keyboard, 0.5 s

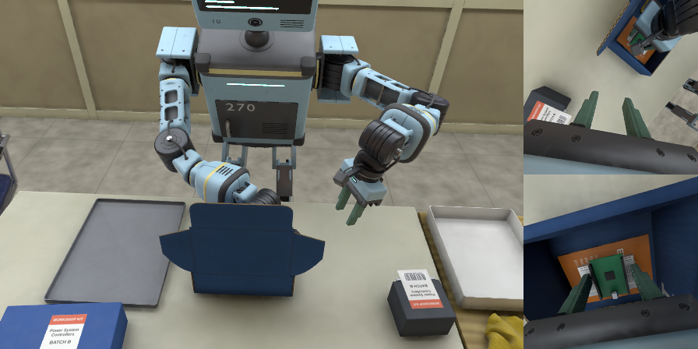R 12 900 751, 0 100 0, -5 0 -100, 64. L 207 682 723, -21 98 2, -38 -10 92, 40. Base. Camera 934, 1 62 79, 100 -1 0

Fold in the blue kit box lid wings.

R> a31 r115 w9 l2 x24 L> a57 r12 s54 k5 e22 j5
